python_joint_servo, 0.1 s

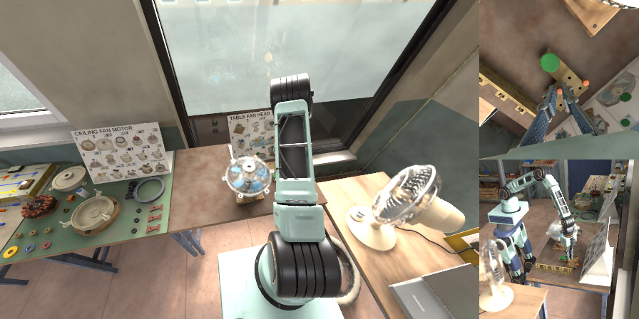R joints 10 58 -18 87 24 38 -9, 542 -211 58, 0 -1 -100, 50 87 -1, 14. Torso joints 455. Base. Camera -2 121 789, 65 -12 -75, -18 -98 0
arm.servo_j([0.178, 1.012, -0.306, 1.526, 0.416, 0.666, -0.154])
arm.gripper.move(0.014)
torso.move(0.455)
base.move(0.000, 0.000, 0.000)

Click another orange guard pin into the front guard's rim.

arm.servo_j([0.162, 0.938, -0.328, 1.546, 0.393, 0.724, -0.139])
arm.gripper.move(0.000)
